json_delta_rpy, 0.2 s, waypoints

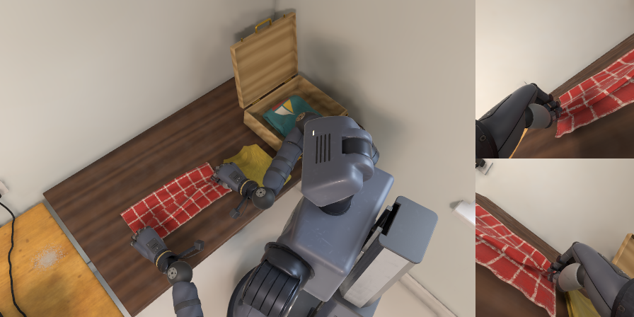R 456 -121 29, 60 -11 -79, 78 -14 61, 0, tips 15 38 124, 22 51 126, 3 46 124, -12 47 121, -28 49 109. L 521 184 28, 60 -13 -79, -77 17 -61, 0, tips 16 -48 123, 24 -56 127, 5 -42 123, -13 -47 122, -28 -49 109. Base. Camera 14 508 1266, 28 -49 -82, -84 -54 4

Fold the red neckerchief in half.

{"right": {"position": {"x": -2.6, "y": 1.1, "z": -0.5}, "rotation": {"roll": 0.7, "pitch": 3.2, "yaw": 0.0}, "thumb": {"thumb_x": 2.5, "thumb_y": 17.0, "thumb_z": -8.5}, "index": {"index_x": -1.5, "index_y": -6.5, "index_z": -4.5}, "middle": {"middle_x": 1.5, "middle_y": 3.5, "middle_z": -1.5}, "ring": {"ring_x": -1.0, "ring_y": 8.5, "ring_z": 1.0}, "little": {"little_x": -1.0, "little_y": 8.5, "little_z": 1.0}}, "left": {"position": {"x": -1.5, "y": 0.6, "z": 0.1}, "rotation": {"roll": 0.6, "pitch": 2.8, "yaw": 0.0}, "thumb": {"thumb_x": 1.0, "thumb_y": -9.5, "thumb_z": -7.0}, "index": {"index_x": -3.0, "index_y": 7.5, "index_z": -5.0}, "middle": {"middle_x": -1.0, "middle_y": -7.5, "middle_z": 0.5}, "ring": {"ring_x": -0.5, "ring_y": -10.0, "ring_z": 0.5}, "little": {"little_x": -1.5, "little_y": -9.0, "little_z": 0.5}}}
